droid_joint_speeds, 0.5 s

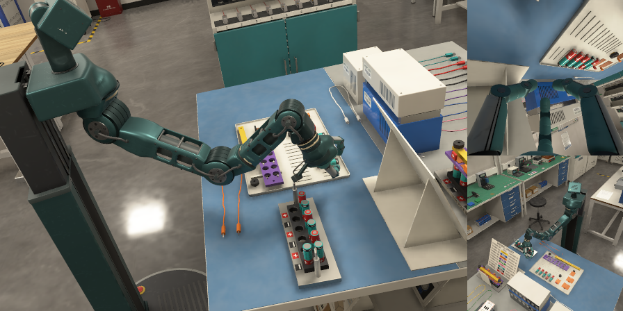R joints 30 56 78 -1 -108 -96, 647 -226 120, 56 40 -72, 9 84 53, 31, tips 0 -24 153, 20 12 152, -21 12 152. Torso joints 517. Base. Camera 202 -1139 880, 15 81 -57, 94 -29 -18

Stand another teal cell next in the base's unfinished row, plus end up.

[-0.53, 0.13, -0.39, -0.68, 0.14, -0.68, 0.79, 0.000, 0.000, 0.000, 0.000, 0.000, 0.000, 0.000, 0.000, 0.000, 0.000, 0.000, 0.000, 0.000]
